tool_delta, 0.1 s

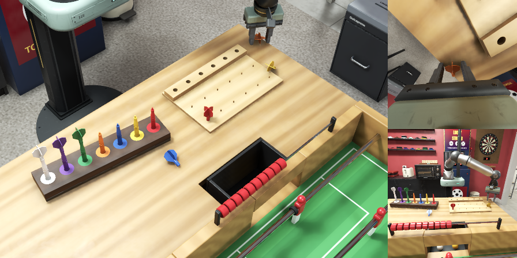R 223 1117 1336, -1 100 7, -98 0 -18, 42. Base. Camera 1130, 1 76 65, 100 -1 0

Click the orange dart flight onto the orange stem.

R500500500500500500481 B500500500
